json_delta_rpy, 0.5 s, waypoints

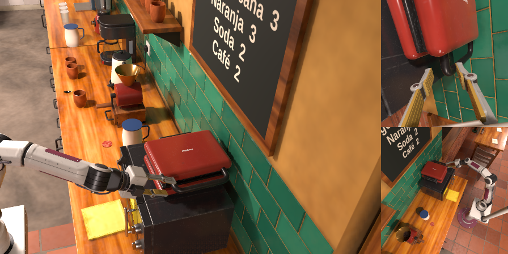R 684 -209 375, 86 13 -50, 50 3 87, 49. Camera 375 -1159 1395, 30 74 -60, 94 -32 7

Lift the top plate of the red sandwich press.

{"arm": {"position": {"x": 37.9, "y": 13.2, "z": -20.8}, "rotation": {"roll": -0.5, "pitch": -0.5, "yaw": -0.5}}}
